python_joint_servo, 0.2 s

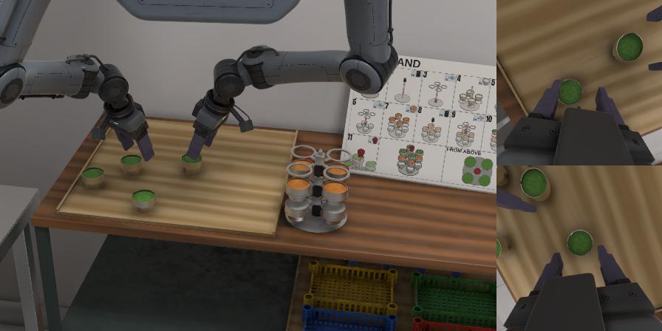R joints 16 15 -61 83 -36 -49 28, 330 56 85, 12 34 -93, 94 -35 0, 63. L joints -17 29 -19 100 -33 -47 22, 319 204 79, 26 -21 -94, -64 -77 0, 63. Torso joints 708. Base. Camera -1400 -122 1057, 86 3 -51, 4 -100 2
right.servo_j([0.272, 0.258, -1.066, 1.449, -0.636, -0.853, 0.491])
right.gripper.move(0.063)
left.servo_j([-0.304, 0.504, -0.340, 1.754, -0.574, -0.819, 0.384])
left.gripper.move(0.063)
torso.move(0.708)
base.move(0.000, 0.000, 0.000)

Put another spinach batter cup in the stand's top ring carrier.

right.servo_j([0.302, 0.183, -1.087, 1.342, -0.595, -0.855, 0.472])
left.servo_j([-0.308, 0.509, -0.316, 1.727, -0.564, -0.795, 0.395])
